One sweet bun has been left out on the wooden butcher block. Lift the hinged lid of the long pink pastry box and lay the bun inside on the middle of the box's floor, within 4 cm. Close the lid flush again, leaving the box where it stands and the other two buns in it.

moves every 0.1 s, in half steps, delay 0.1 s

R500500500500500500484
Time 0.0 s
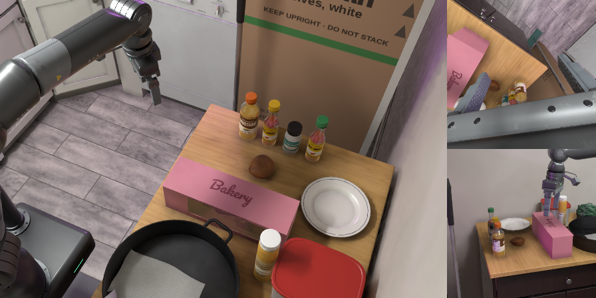C554 R454716459503600509452493587110e396656371

R506502499502506501500
R512504497504516501500
R525512493509532502500
R539518491512550504500
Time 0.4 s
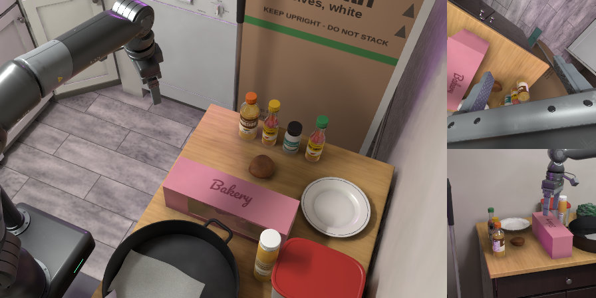C554 R457717459504599512462490592094e396656371

R551524488515566506500
R554526488517572507500
R553526485517574507500
R555528483516572509500
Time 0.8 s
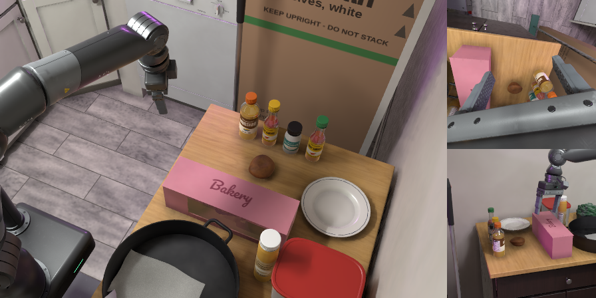C554 R468722456507598521510479597094e397656370

R555528483517572510500
R556528484516574512500
R555530483514574511500
R553530485514574511500
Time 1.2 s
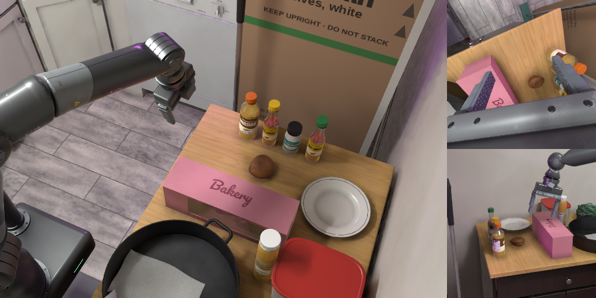C554 R479728453512596527558471576094e400657369

R552530484516572512500
R552532484516572512500
R553534482516574512500
R553534485514574511500
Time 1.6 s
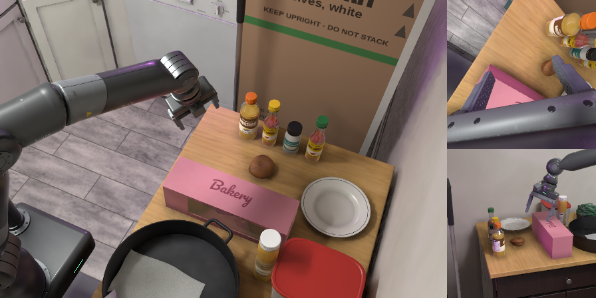C554 R489734449518594530590471534094e403658370

R555534483516574509500
R552536486517572510500
R553540485518572509500
R553542485517574507500
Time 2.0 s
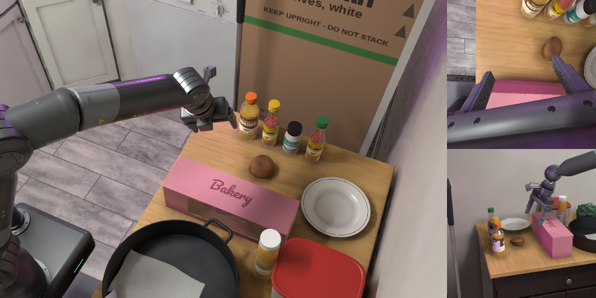C554 R501742446527592529596478482094e408660372

R553544485518574506500
R552548486519574504500
R554550488520572503500
R553552489522572501500
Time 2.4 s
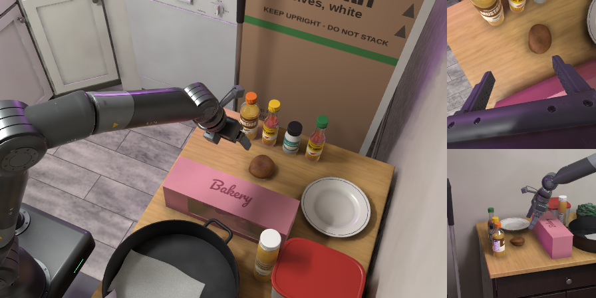C554 R512752443538589525574487434094e413663377

R553554489521570498500
R548554493520566497500
R538544496517552497500
R527530497512536497500
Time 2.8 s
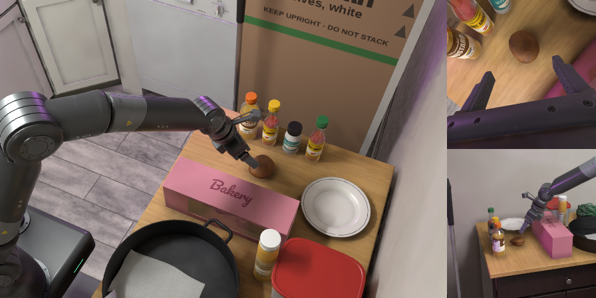C554 R521762442548586518538498407094e417667386

R514514498507520498500
hold
hold
R502504501500500497500
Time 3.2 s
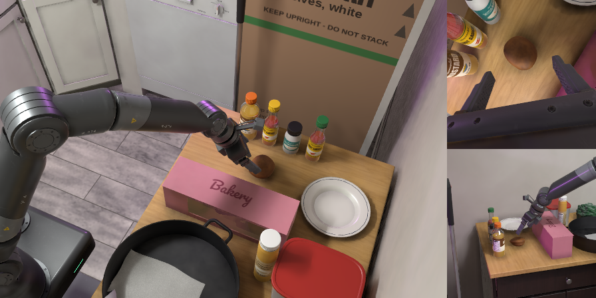C554 R523764441550585516529500404094e417668389

R510524507502502494500
R518546516503504490497
R526562519503506485500
R531566515504506481500
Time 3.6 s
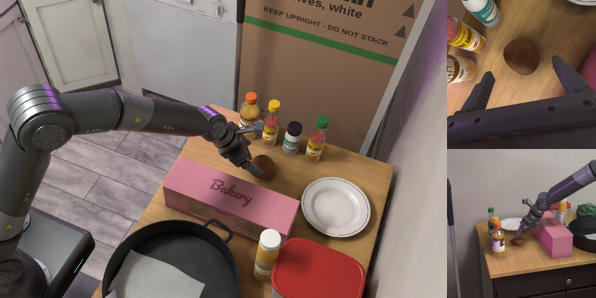C554 R527772444556581516527500404094e419671395

R534562510504508481500
R532554507504508481500
R525538506503506485497
R515524503503504490500
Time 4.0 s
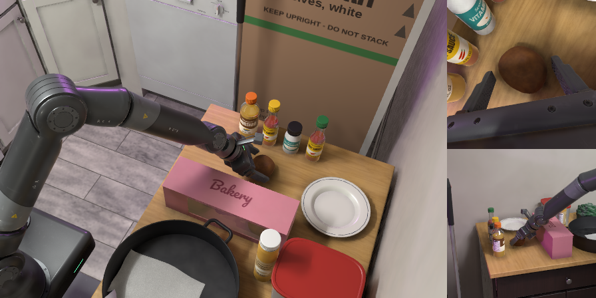C554 R533783446566574515522500402088e420679410

R507508500502502494497
hold
R501498498500500500497
hold
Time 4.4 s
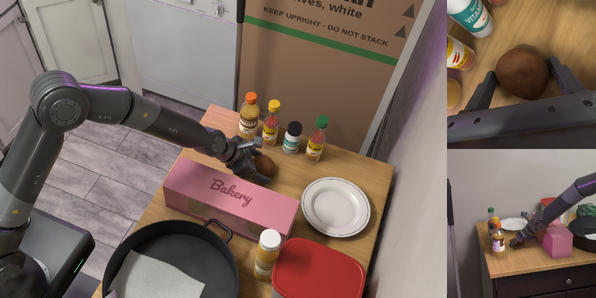C554 R534785446568572515521500402082e419681413

R500500500500500500497
R499500502
R500500500500500500497
hold
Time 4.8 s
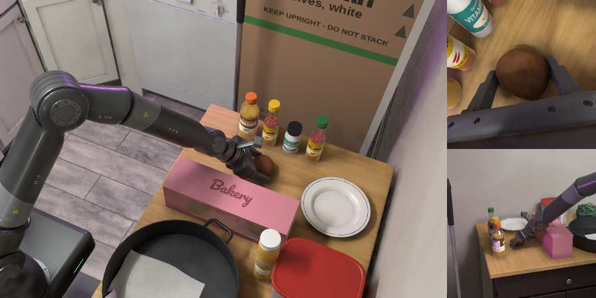C554 R534785446568572515521500402076e420681413

R500500500500500500497
hold
R500500500500500500497
hold
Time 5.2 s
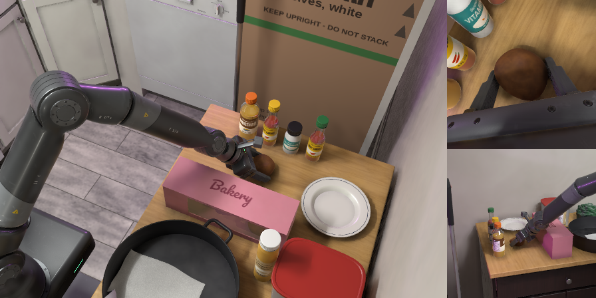C554 R534785446568572515521500402072e420681413

hold
R500498500500500500497
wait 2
R500500500500500500497
R500496500
R500482500
R500464497502500501497
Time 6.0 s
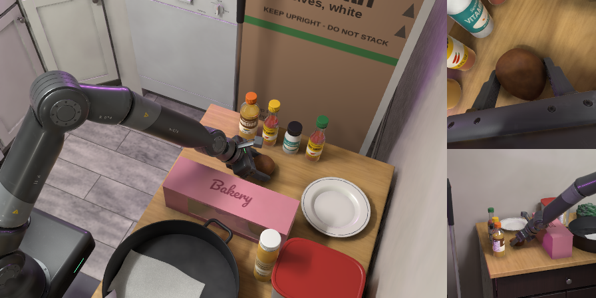C554 R534783446568572515521500402069e419680412

R500436490505498506500
R503414480508498513500
R500398466511498516497
R491400458511496518500
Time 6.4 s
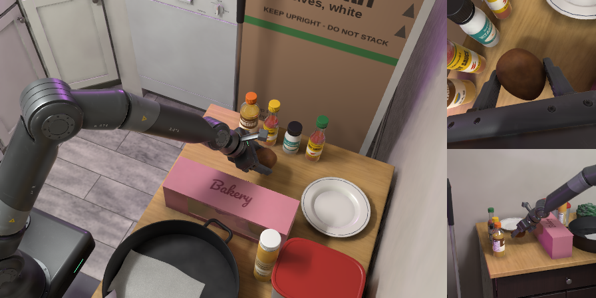C554 R534768442563576519522506403067e421671394

R482402447513494517500
R475410437511494516500
R466424425509496512497
R462438417508496509500
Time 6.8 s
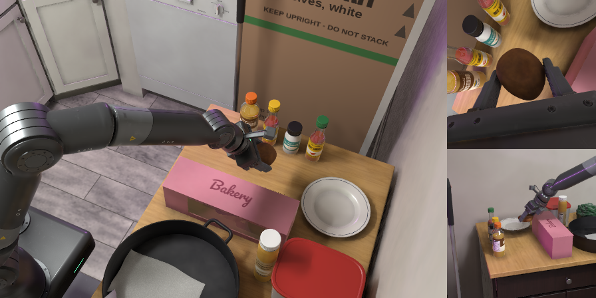C554 R529750430554580526524515404066e415663373

R458454409505496506500
R456466401503496502500
R456480398501496498497
R459494393498496496500
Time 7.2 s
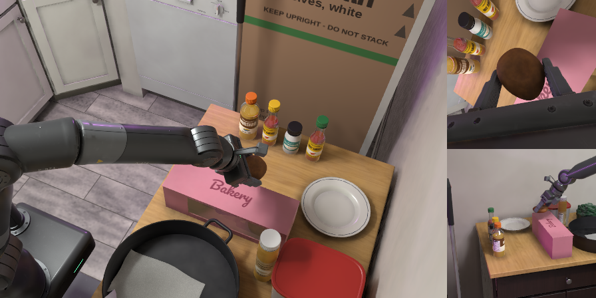C554 R520743411552580530527518405064e403658362

R464508394495496494500
R469518393494498491500
R478530395492498487500
R485536399491498486497
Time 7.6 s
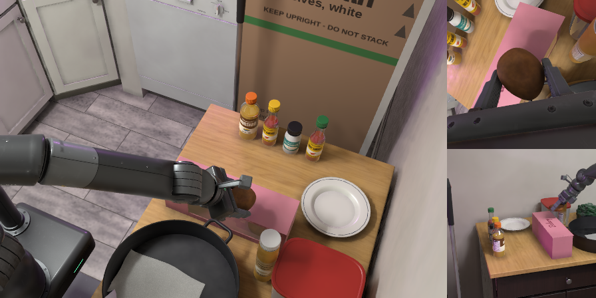C554 R514746389557577528530513405064e393655358

R491534421491498488500
R496524448493500490500
R499512474
hold
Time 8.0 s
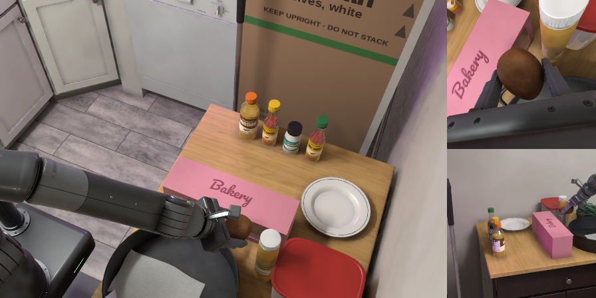C554 R513752377562574525531506405063e392655355

hold
R500500500
hold
R502508501502502501497
R502524504505508504500e517504500
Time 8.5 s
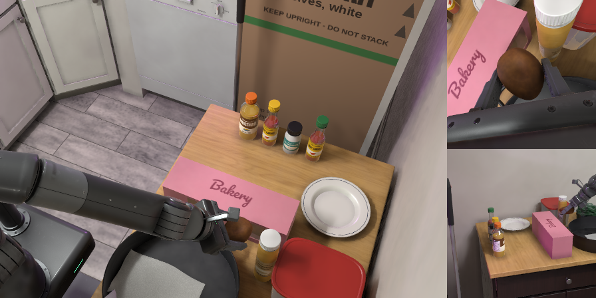C554 R513752377562574525531506405062e392655355

R504544505508514506500e531508495
R504560508512518507500e543512489
R505558506511518506500
R506542512506512505500
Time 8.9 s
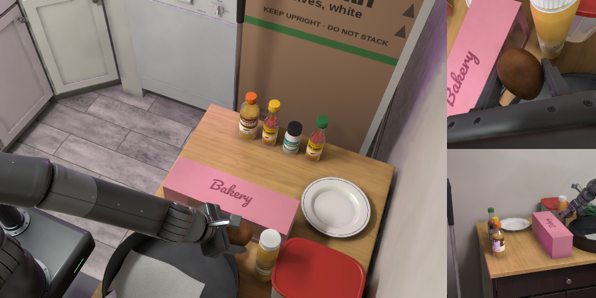C554 R513761378562575524521513403062e400657353

R508520516503506502500
R508506516
R505496514
R501486506
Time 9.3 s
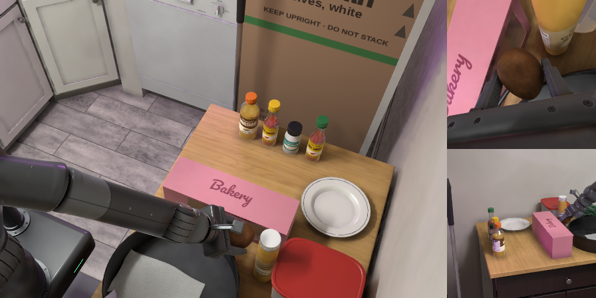C554 R515765381561576523516516403062e403658354

R500476503
R502466501
R502454507
R506442512
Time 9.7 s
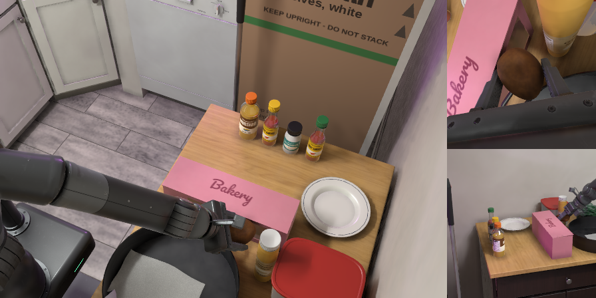C554 R515760382561576523517516403061e399657357

R511434523
R517432535
R522436548
R526446559
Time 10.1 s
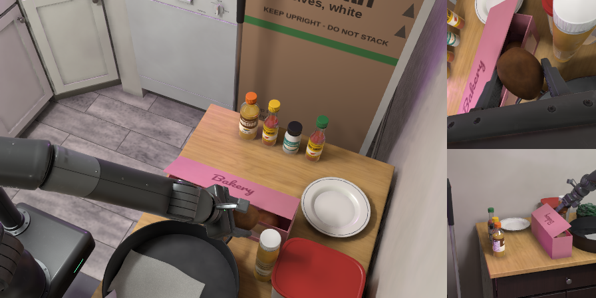C554 R518747387561576523517516403061e395655362

R529462569
R533476574
R531488570
R527496562
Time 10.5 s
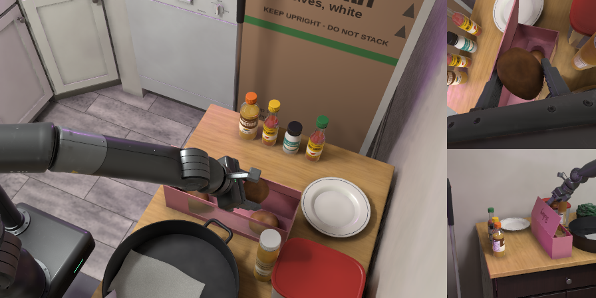C554 R524740401561576523516516403061e400657366

R514496535498498499500
R497494500497496500500
R487490478493490502500
R483494480485480507500
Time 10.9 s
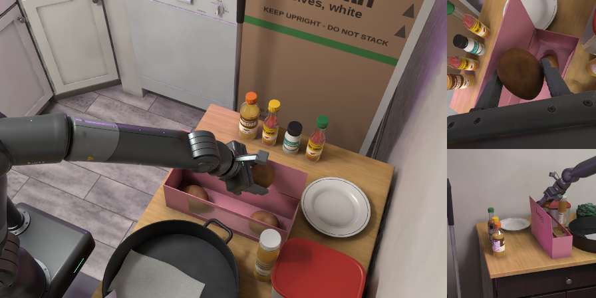C554 R526739406561576523518515403061e401657367

R481500489480472507500
R480502493478470509500
R480504497478468509500
R481506499479468512500
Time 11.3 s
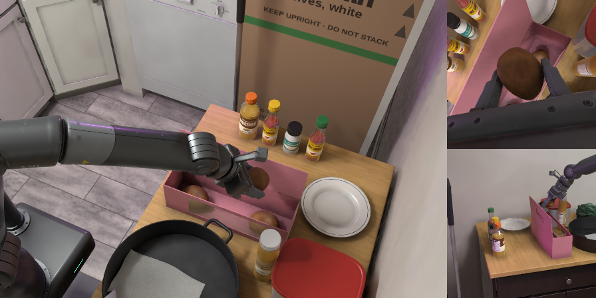C554 R522739403552582522536503407061e401657365

R480506500479468512500
R480506500482468511500
R479506502482468511500
R479506505483468513500
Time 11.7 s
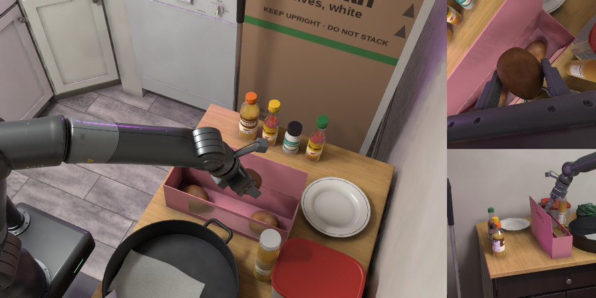C554 R518740403540589521556494418061e403658365

R477508508485468514500
R478510506485468514500
R478512509487466515500
R478514509487466515500
